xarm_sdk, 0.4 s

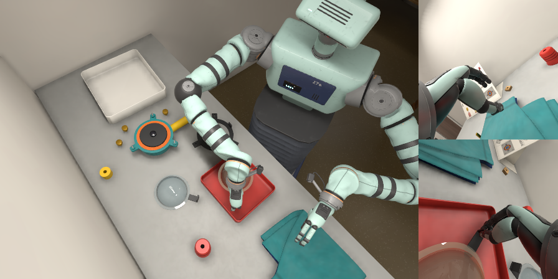R 544 -21 38, -16 -8 -98, 89 43 -18, 0, tips 13 33 104, 18 44 105, 4 45 104. L 564 200 168, 55 -5 -83, -83 7 -55, 50, tips 13 -8 104, 18 -70 106, 3 -71 105. Base. Camera 820 26 979, -41 -24 -88, -52 85 1
right.set_servo_cartesian([543.7, -20.9, 37.8, -169.8, 0.0, 115.7])
right.set_gripper_position(0)
right.move_thumb(13.4, 33.5, 103.8)
right.move_index(18.0, 44.3, 105.1)
right.move_middle(3.7, 45.3, 104.1)
left.set_servo_cartesian([564.0, 199.9, 167.6, -146.6, -0.1, -95.2])
left.set_gripper_position(530)
left.move_thumb(12.9, -7.6, 104.3)
left.move_index(17.9, -70.4, 105.5)
left.move_middle(3.4, -70.7, 104.8)
base.move(0.0, 0.0, 0.0)

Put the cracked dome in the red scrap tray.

right.set_servo_cartesian([543.8, -21.3, 24.7, -169.6, -0.1, 115.2])
right.move_thumb(20.6, 73.3, 73.9)
right.move_index(15.0, 17.1, 87.2)
right.move_middle(4.2, 33.3, 97.1)
left.set_servo_cartesian([563.8, 199.9, 167.9, -146.6, -0.1, -95.2])
left.set_gripper_position(532)
left.move_thumb(12.6, -7.0, 105.0)
left.move_index(17.9, -70.1, 105.5)
base.move(0.1, 0.0, 0.0)
